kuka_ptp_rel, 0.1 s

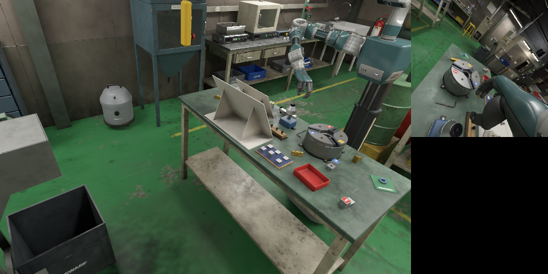R joints 106 63 -120 116 -55 34 125, 454 -104 1049, 10 17 -98, 14 97 18, 40, tips 15 19 124, 24 74 125, 6 75 125, -10 40 66, -22 39 59. Torso joints 780. Base. Camera 1560 752 1618, -41 -71 -58, -89 46 6

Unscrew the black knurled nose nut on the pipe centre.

PTP_REL {A1 0.18, A2 0.58, A3 -0.15, A4 -0.10, A5 -1.98, A6 1.84, A7 2.48}
GRIP(40.1)
SET_torso({t1 -1.3})
